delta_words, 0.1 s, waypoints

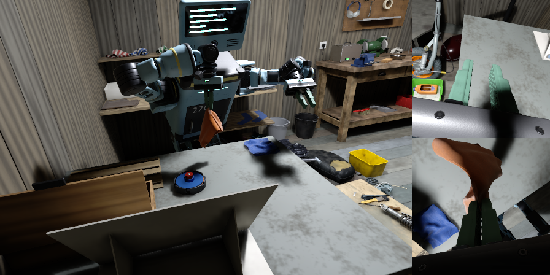R -8 304 966, -3 99 -12, -98 0 21, 4. L 364 294 881, 10 47 -87, -99 -1 -12, 22. Base. Camera 558, -3 42 91, 100 7 0

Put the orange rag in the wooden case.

R left 18 up 11 near 20 ccw 1 close 4 L down 1 tipaway 0 B500500500
